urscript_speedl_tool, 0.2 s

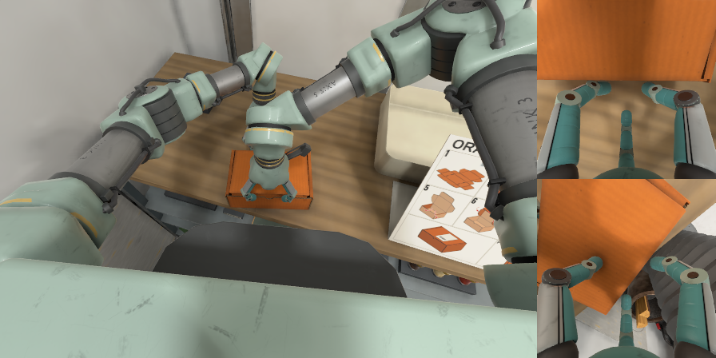R 2 540 282, 0 100 4, -4 4 -100, 76, tips 0 -46 147, 40 23 147, -40 22 147. L -13 582 450, -1 96 -26, -88 -13 -46, 50, tips 0 33 147, 29 -16 147, -29 -17 146. Base. Head 5 60. Camera 1478, 0 87 50, 100 0 0

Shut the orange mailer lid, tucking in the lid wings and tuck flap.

speedl(in_tool([-0.001, 0.006, 0.032, 0.00, 0.00, 0.00]), a=5) # right
rq_move(121) # right
set_thumb([0.000, 0.000, 0.000]) # right
set_index([0.000, 0.000, 0.000]) # right
set_middle([0.000, 0.000, 0.000]) # right
speedl(in_tool([0.000, 0.000, 0.000, 0.00, 0.00, 0.00]), a=5) # left
rq_move(164) # left
set_thumb([0.000, 0.000, 0.000]) # left
set_index([0.000, 0.000, 0.000]) # left
set_middle([0.000, 0.000, 0.000]) # left
set_base([0.000, 0.000, 0.00])
set_head([0.00, 0.00])
